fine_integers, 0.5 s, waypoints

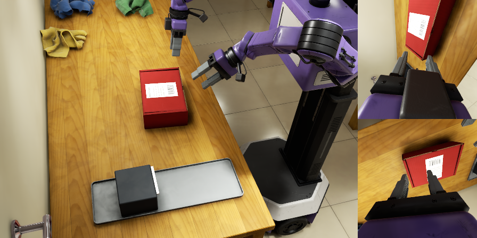R 523 -101 181, 16 19 -97, 10 97 21, 49. L 470 59 158, 78 -7 -62, -62 6 -79, 50. Base. Camera 772 1020 1028, -16 -67 -73, -97 23 0
52316,-10096,18100,1704,29745,3035,4949,47025,5913,15770,-16124,17704,-8574,5027,0,0,0

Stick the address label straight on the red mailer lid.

done
